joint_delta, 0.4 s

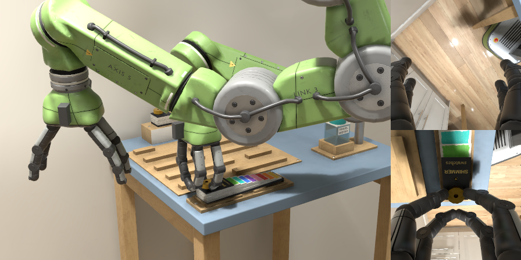R joints -45 -2 45 69 121 147 6, 386 111 890, 0 0 -100, -94 33 1, 18, tips 18 -17 145, 18 18 146, -18 4 145, -18 -5 145. L joints 26 -23 85 57 115 159 121, 442 351 987, 6 -6 -100, -83 -56 -2, 126, tips 18 74 147, 18 -74 147, -18 -74 147, -18 74 147. Torso joints 740. Base. Camera -285 881 1368, 62 -71 -34, -76 -65 -3

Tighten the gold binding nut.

R502514480508495505574485t500524488i500465481m500467477r500533477 L500501499499500500500500
